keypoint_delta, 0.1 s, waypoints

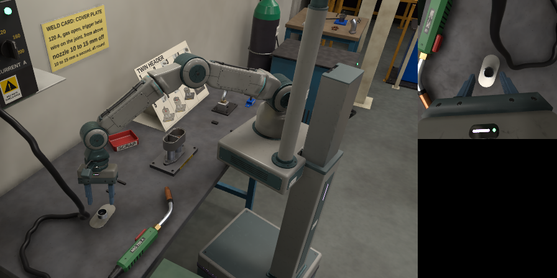R -302 819 793, 1 98 -20, -100 0 -5, 56. Base. Camera 892, 3 58 81, 100 -5 0

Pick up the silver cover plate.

R499502500498500496498499497 B500500500
